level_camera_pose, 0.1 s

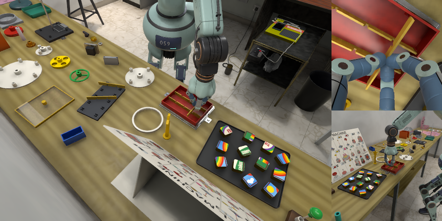R 144 558 487, 2 100 6, 77 2 -64, 0, tips 0 -9 146, 5 4 146, -6 4 145. Base. Camera 609, 3 78 63, 100 -4 0
R536640372502600506577502436000t500500500i500500500m500500500 B500500500

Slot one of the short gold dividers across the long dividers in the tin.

R536640371500600504576503435007t500515491i483489487m518489487
